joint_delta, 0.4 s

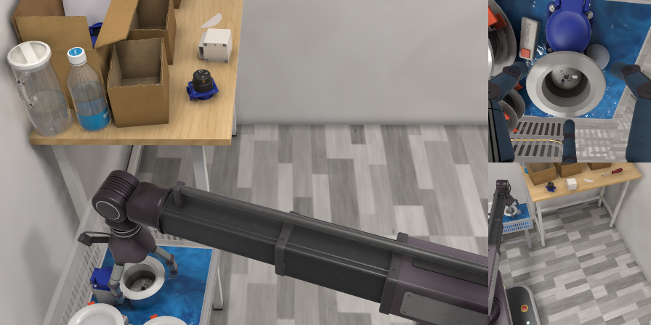R joints -72 154 188 0 -90 101, 297 743 457, 1 0 -100, 87 -49 1, 118, tips 0 -67 147, 58 33 147, -58 33 147. Torso joints 223. Camera -395 455 1507, 69 6 -72, 5 -100 -4

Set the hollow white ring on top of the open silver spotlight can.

R500500500500500500501i500500500m500500500 T537
